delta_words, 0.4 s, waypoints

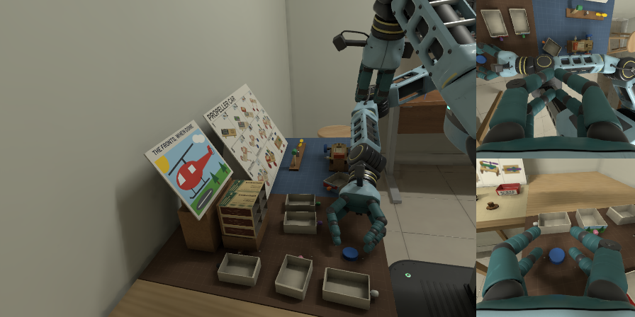R 175 405 433, -45 34 -82, -88 0 48, 41, tips 19 -29 131, 19 29 131, -19 29 131, -19 -29 131. L 261 159 591, -3 91 41, 36 -37 85, 0, tips 18 5 130, 19 -8 131, -19 -7 130, -19 7 130. Base. Camera 450, -6 41 91, 99 14 0

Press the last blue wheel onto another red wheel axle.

R down 1 away 2 tipaway 0i500500500m500501500r500500500 L right 1 down 1 away 1t500499499i500504498m500504499r500497499 B500500500
